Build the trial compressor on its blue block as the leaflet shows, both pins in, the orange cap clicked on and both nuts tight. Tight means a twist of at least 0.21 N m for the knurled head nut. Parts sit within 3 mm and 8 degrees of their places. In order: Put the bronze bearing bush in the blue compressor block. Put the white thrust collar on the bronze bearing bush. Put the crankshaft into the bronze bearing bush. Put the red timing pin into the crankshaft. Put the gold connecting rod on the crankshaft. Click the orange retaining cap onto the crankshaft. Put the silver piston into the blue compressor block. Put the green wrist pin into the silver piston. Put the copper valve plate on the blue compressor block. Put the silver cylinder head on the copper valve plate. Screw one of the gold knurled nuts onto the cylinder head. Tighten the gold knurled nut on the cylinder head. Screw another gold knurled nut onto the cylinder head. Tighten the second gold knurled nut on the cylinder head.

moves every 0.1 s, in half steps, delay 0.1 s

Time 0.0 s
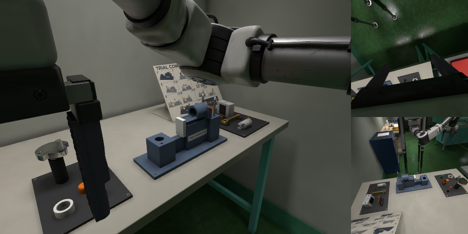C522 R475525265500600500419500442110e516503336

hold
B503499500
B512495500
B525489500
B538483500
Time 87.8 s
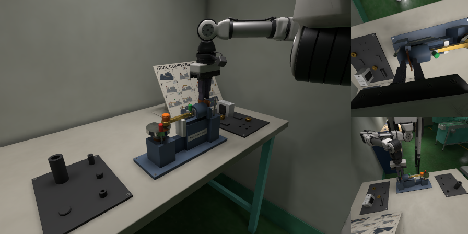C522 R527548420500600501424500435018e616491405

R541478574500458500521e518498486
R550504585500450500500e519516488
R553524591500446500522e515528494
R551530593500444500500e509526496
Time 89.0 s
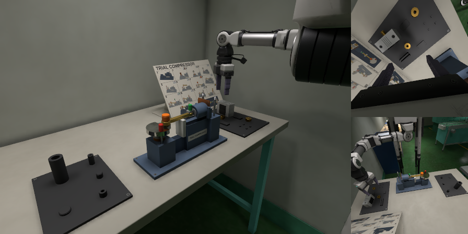C522 R557557473500600499522500402093e617500405

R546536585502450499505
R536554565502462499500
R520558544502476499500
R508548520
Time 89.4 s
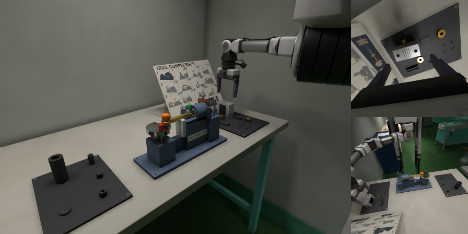C522 R566566489500600499551499414104e610504410

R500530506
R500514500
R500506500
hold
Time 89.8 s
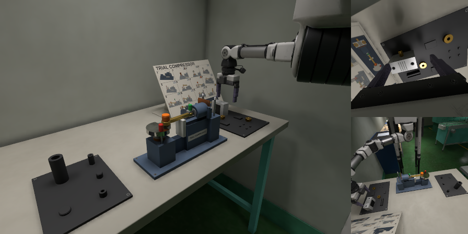C522 R566571490500600500553500415104e608508410

hold
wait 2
R493484503500498500500
R483472507501496502500
R469478513501494502500
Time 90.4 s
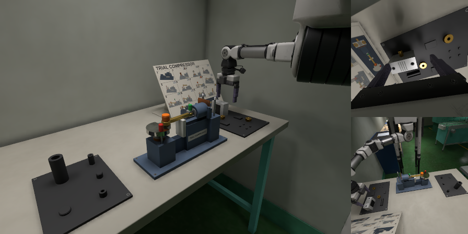C522 R566571490500600500554500416104e608507411

R461500516500492500500
R469516513e469498515
R488522507e485506506
R501514502e498506501
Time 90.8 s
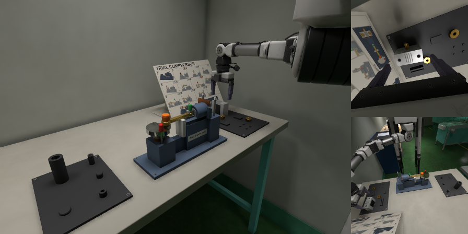C522 R559569493500600500557500418104e602506413

R500506500e500504500
R500502500
hold
hold
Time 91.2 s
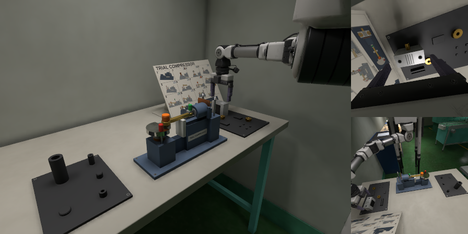C522 R559571493500600500557500418104e602507414

R500514500
R500530500
R499540498
R502540499
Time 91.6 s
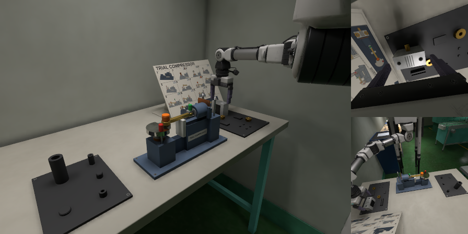C522 R559575493500600500557500418104e602509413

R502534499
R500526500
hold
R500504500
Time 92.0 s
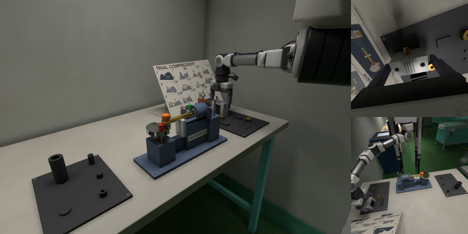C522 R559581493500600500557500418104e601513413

hold
R500500500500500500468
hold
hold
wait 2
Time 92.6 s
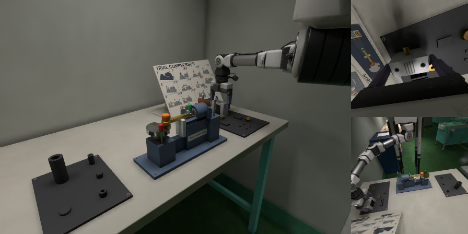C522 R559582493500600500557500418094e601513413

hold
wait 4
R499476498
R497450493e512472497
R490422476e527458491
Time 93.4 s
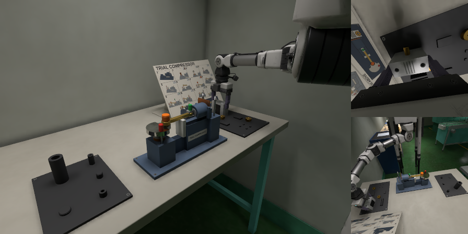C522 R559581493500600500557500418084e601513413

R483408453500498500500e536454487
R474414431e545458479
R468424416500496500500e547462477
R465436409e542468476
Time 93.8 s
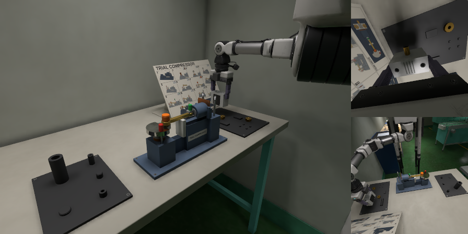C522 R556565485500600501558501419084e608504411

R463436409498496501500e535470479
R463434409498496501500e528466480
R463434409498496501500e525466481
R464436407500496500500e521468483
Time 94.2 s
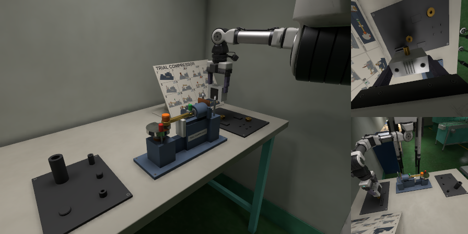C522 R548552466500600501560501420084e616497406

R465434409500496500500e513470488
R465436409e509470490
R463434409498496501500e503464492
R463436409498496501500e498462494
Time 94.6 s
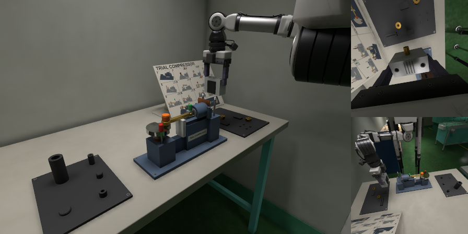C522 R541540448500600501562501421084e619491403

R465440409498496501500e494464496
R466462419
R472486432500498500500
R483510459
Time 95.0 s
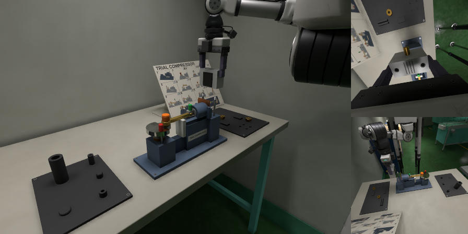C522 R534529430500600500564500423084e619485402

R493520483500498500500
R499518498
R500508500
R500502500
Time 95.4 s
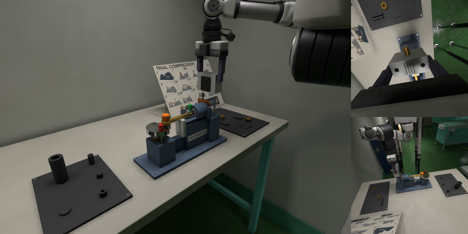C522 R532532425500600500565500424084e618487403

hold
hold
hold
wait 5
R499506498
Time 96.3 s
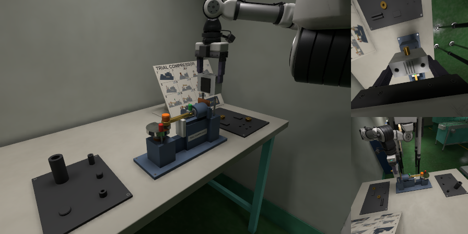C522 R532533425500600500565500424084e619487403

R500514496
R500522496e504506498
R500526500e504510500
R500536500e501514502
